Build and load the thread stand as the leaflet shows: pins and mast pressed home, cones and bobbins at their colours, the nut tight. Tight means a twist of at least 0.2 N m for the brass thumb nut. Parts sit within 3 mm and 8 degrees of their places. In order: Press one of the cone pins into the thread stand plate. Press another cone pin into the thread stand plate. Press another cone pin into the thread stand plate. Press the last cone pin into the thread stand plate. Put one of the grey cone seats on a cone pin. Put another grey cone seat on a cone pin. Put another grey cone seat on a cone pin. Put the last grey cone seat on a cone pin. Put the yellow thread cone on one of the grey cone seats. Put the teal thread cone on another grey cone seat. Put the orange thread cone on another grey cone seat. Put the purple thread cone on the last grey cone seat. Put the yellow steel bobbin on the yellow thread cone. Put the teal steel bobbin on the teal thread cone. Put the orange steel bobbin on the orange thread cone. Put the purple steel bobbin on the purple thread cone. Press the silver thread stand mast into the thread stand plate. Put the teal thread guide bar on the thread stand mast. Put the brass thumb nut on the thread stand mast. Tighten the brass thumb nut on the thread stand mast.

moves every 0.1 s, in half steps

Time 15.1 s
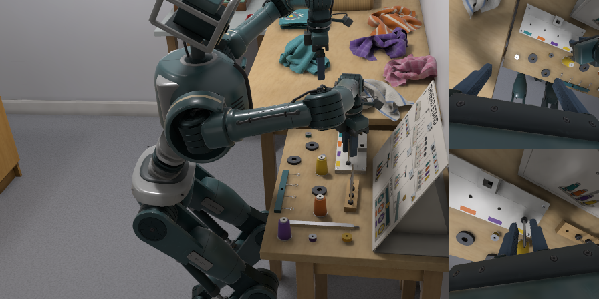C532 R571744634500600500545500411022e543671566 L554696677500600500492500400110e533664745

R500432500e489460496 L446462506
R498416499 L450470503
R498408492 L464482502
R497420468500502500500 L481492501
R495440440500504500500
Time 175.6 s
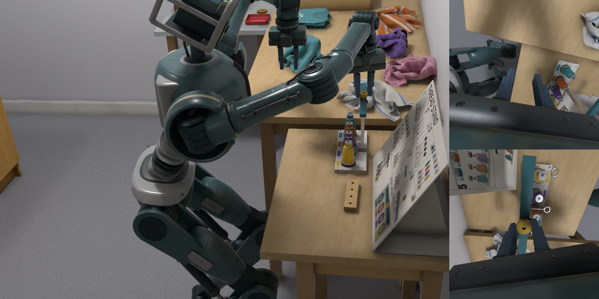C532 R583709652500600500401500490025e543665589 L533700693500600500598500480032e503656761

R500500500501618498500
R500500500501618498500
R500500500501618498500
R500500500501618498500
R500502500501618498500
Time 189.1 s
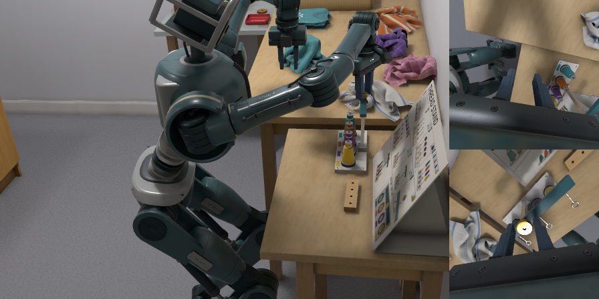C532 R583709652500600500437500422033e543668589 L533700693500600500598500480032e503656761

R499500502500398500479
R501500498500478500500
R501500498500566500500
R500500500500610500500
R500500500501618498500
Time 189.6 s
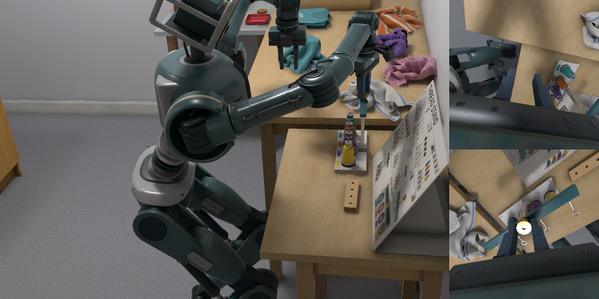C532 R583709652500600500435500424025e543668589 L533700693500600500598500480032e503656761

R500500500503618499500e497486498
R500500500503618499500
R500502500501618498500
R500502500501618498500
R500502500502618497500
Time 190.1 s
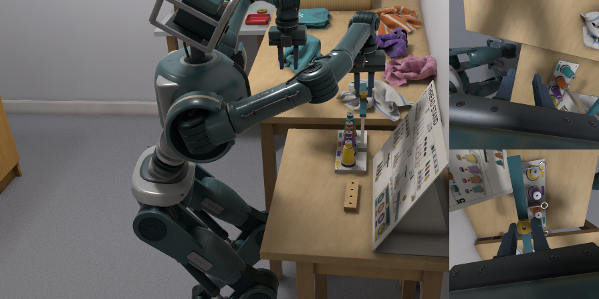C532 R583709652499600500402499522025e543665589 L533700693500600500598500480032e503657761

R500502500502618497500
R500502500501618498500
R500502500500618500500
R500502500501618498500
R500502500501618498500
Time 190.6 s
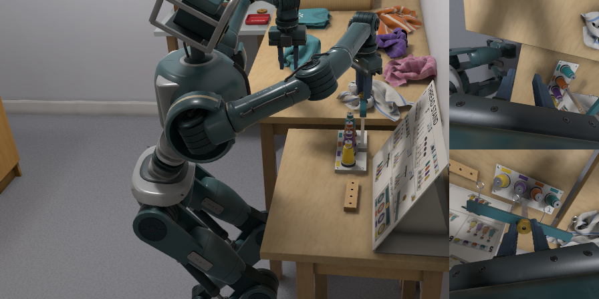C532 R583709652500600500474500596025e542663589 L533700693500600500598500480032e503657761

R500502500500618500500
R500502500500618500500
R500502500501618498500
R500502500501618498500
R500502500501618498500
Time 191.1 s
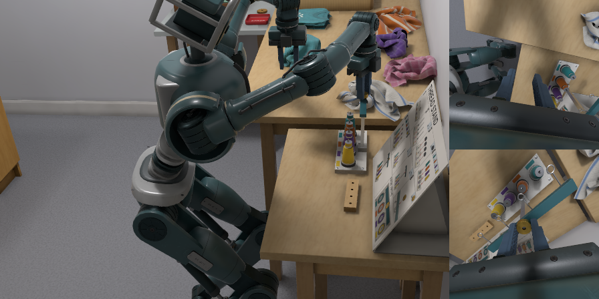C532 R583709652500600500572500569025e541660589 L533700693500600500598500480032e503657761

R501502498500620500500
R501502498502622501500
R500502500503614499500
R500500500501572498500
R500500500500528500500
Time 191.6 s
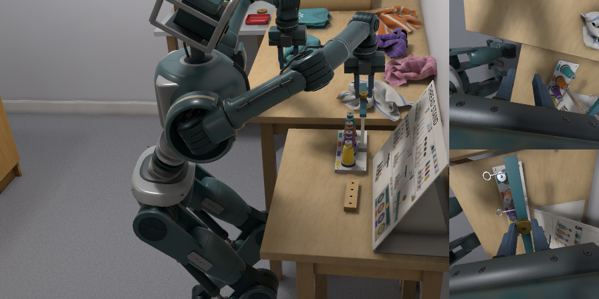C532 R583710652500600500599500485025e539657590 L533700693500600500598500480032e503657761

hold
R500500500500504500500
hold
hold
R500500500500518500500
R500500500500530500500
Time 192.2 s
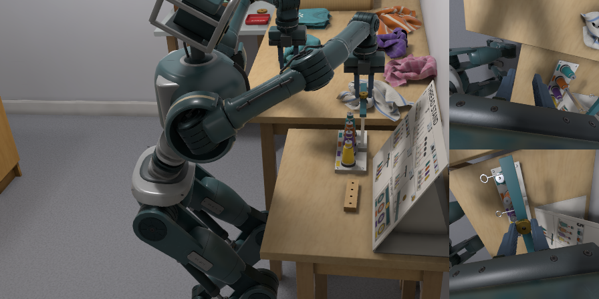C532 R583710652500600500597500476025e539657590 L533700693500600500598500480032e503657761

R500500500500524500500
hold
hold
R500500500500502500514
hold
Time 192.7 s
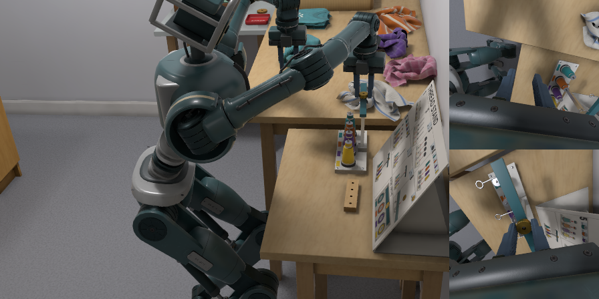C532 R583709652500600500594500467030e539656590 L533700693500600500598500480032e503657761

hold
hold
hold
hold
R500486500
R498468496500498500500
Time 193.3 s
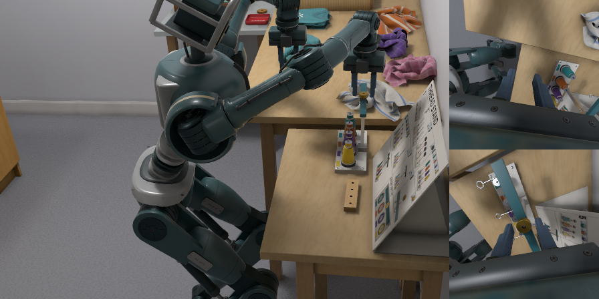C532 R583709652500600500594500466039e539656590 L533700693500600500598500480032e503657761

R487452486500492500500
R477444468500484500521
R462446450500472500500
R452454438500466500500
R448462434500464500500
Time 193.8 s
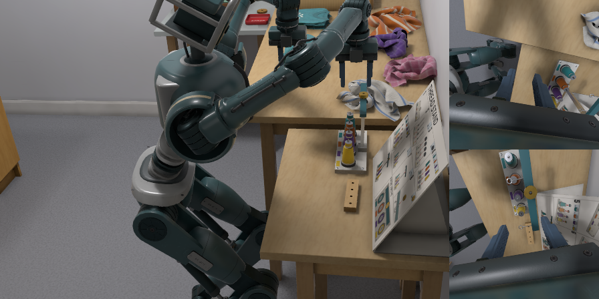C532 R574694641501600500599500488060e536648578 L533700693500600500598500480032e503657761

R448466434499464502500
R452470438499466502500
R459476447499470502500
R471484463499478502500
R481490477499486502500
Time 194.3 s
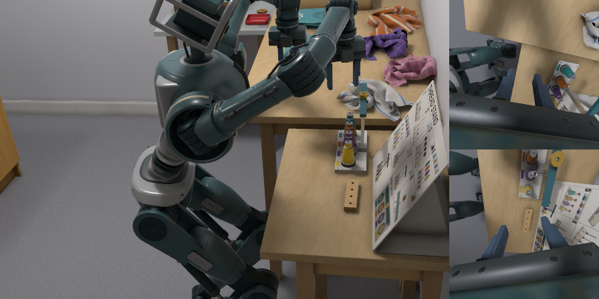C532 R564688627500600500599500514060e530645561 L533700693500600500598500480032e503657761

R490496490
R498498496
hold
hold
hold
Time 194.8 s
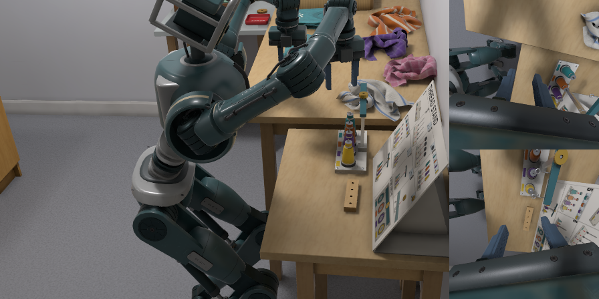C532 R563687626500600500599500515060e530645559 L533700693500600500598500480032e503657761

hold
hold
hold
hold
hold
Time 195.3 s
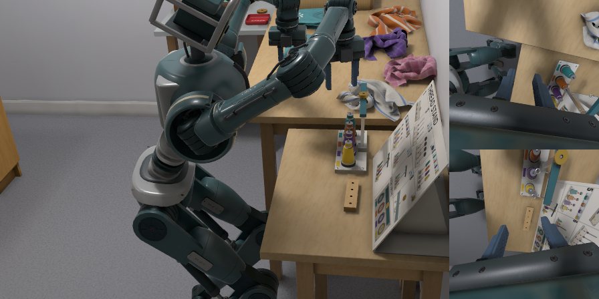C532 R563687626500600500599500515060e530645559 L533700693500600500598500480032e503657761

done
